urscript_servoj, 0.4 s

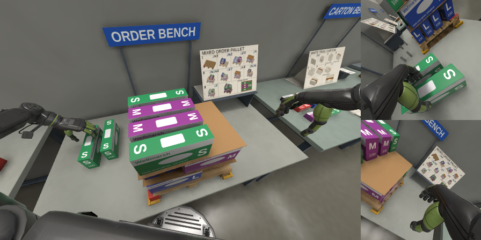R joints 113 83 -88 123 97 -74 17, 395 -297 379, 0 0 -100, 90 44 0, 68, tips 15 5 125, 21 88 126, 4 88 125, -13 89 122, -28 91 109. L joints 79 78 -103 55 141 -74 -104, 391 556 127, -1 0 -100, -40 92 0, 68, tips 15 -5 124, 21 -88 125, 4 -88 125, -13 -89 122, -28 -91 109. Torso joints 407. Base. Camera 100 12 656, 68 9 -73, 14 -99 0
servoj([1.9797, 1.4435, -1.5274, 2.1458, 1.6863, -1.2920, 0.2898]) # right
rq_move(73) # right
set_thumb([0.015, 0.005, 0.125]) # right
set_index([0.021, 0.088, 0.126]) # right
set_middle([0.004, 0.088, 0.125]) # right
set_ring([-0.013, 0.089, 0.122]) # right
set_little([-0.028, 0.091, 0.109]) # right
servoj([1.3705, 1.3607, -1.7942, 0.9657, 2.4565, -1.2991, -1.8112]) # left
rq_move(73) # left
set_thumb([0.015, -0.005, 0.124]) # left
set_index([0.021, -0.088, 0.125]) # left
set_middle([0.004, -0.088, 0.125]) # left
set_ring([-0.013, -0.089, 0.122]) # left
set_little([-0.028, -0.091, 0.109]) # left
set_torso([0.407])
set_base([0.000, 0.000, 0.0000])

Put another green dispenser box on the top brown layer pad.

servoj([1.9788, 1.4444, -1.5280, 2.1466, 1.6855, -1.2906, 0.2895]) # right
set_little([-0.027, 0.091, 0.108]) # right
servoj([1.3036, 1.3131, -1.8314, 0.9048, 2.5364, -1.2557, -1.8910]) # left
rq_move(110) # left
set_thumb([0.015, -0.012, 0.124]) # left
set_index([0.021, -0.079, 0.125]) # left
set_middle([0.004, -0.080, 0.125]) # left
set_ring([-0.013, -0.081, 0.122]) # left
set_little([-0.028, -0.082, 0.109]) # left
set_base([0.000, 0.000, -0.0002])
